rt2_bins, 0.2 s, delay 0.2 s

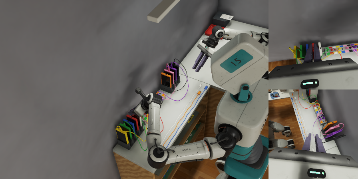R 420 -253 230, 27 49 -83, 89 -45 2, 19. L 593 211 205, 64 0 -77, 0 -100 0, 6. Base. Camera -141 1035 1544, 44 -53 -72, -83 -55 -11

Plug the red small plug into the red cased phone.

0 128 128 128 128 128 128 217 129 128 126 128 128 128 255 128 128 128
